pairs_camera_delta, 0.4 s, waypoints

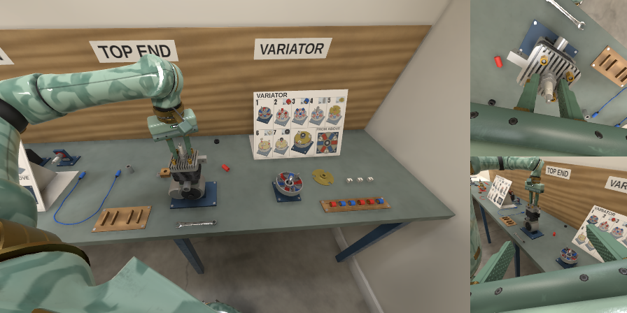R 332 99 199, -77 -36 53, 56 -78 28, 110. L -157 -13 489, -1 71 70, -91 28 -30, 29. Base. Camera 562, 0 -71 -70

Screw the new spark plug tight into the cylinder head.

R: position x=+0 y=+0 z=+0 | L: position x=+0 y=+0 z=+1 rotation rx=-0.1 ry=+0.2 rz=+0.3 grip=-29
